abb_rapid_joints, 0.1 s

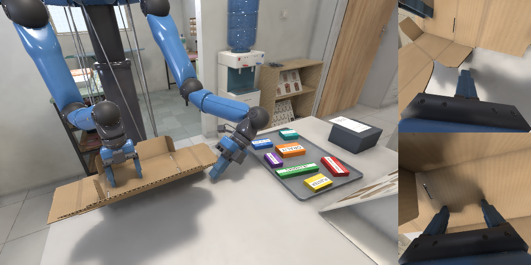R joints -26 4 106 -4 -102 24, 454 -50 797, 18 0 -98, -2 100 0, 75. L joints 18 27 66 45 -101 -10, 579 213 806, 5 -71 -70, -1 70 -71, 0. Torso joints 632. Base. Camera 990 6 1234, -80 32 -51, 40 91 -5
T_ROB_R: MoveAbsJ [-26.2,4.4,106.4,-4.4,-101.6,23.7], vmax, fine, tool0;
T_ROB_R: g_MoveTo 74.7;
T_ROB_L: MoveAbsJ [17.7,26.5,65.5,44.7,-101.1,-10.2], vmax, fine, tool0;
T_ROB_L: g_MoveTo 0.0;
Set_torso [632.2];
Set_base [0.0,0.0,0.0];

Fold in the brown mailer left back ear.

T_ROB_R: MoveAbsJ [-26.3,4.1,105.1,-4.4,-99.9,23.9], vmax, fine, tool0;
T_ROB_R: g_MoveTo 74.8;
T_ROB_L: MoveAbsJ [15.8,29.1,60.7,45.3,-105.1,-10.2], vmax, fine, tool0;
T_ROB_L: g_MoveTo 0.2;
Set_torso [631.2];
